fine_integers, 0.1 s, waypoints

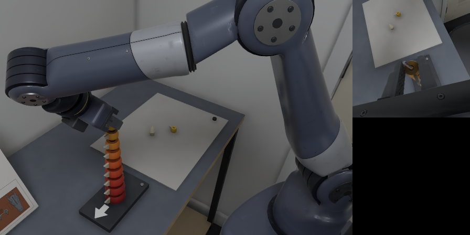R 400 311 266, 23 -62 -75, -94 -33 -1, 23. Base. Camera -69 516 661, 62 -51 -60, -58 -81 8
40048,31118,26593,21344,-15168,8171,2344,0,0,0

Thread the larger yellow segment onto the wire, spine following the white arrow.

40052,31125,26617,21342,-15166,8172,3844,-3,64,4
